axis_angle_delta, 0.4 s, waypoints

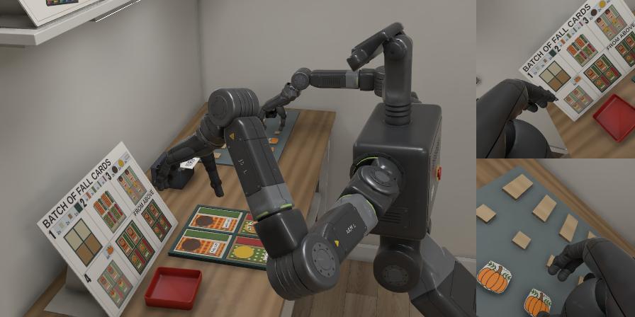R 540 -492 880, 1 0 -100, 98 18 1, 46, tips 15 16 124, 24 78 125, 6 78 125, -10 40 66, -22 39 59. L 359 421 1168, 0 0 -100, -100 0 0, 96, tips 15 12 123, 21 -106 124, 4 -106 125, -13 -107 122, -28 -104 102. Base. Camera -127 1231 1725, 38 -80 -47, -91 -41 -3

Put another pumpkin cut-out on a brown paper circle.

right position: 0.2 -1.4 -0.3; rotation: -0.73 -0.64 -0.25 0.3; thumb: 0.0 0.0 0.1; index: 0.0 0.0 0.0; middle: 0.0 0.1 0.0; ring: 0.0 0.0 0.0; little: 0.0 -0.1 0.0
left position: 0.0 0.0 0.0; rotation: 0.76 0.65 0.02 0.2
base: 0.0 0.1 0.0
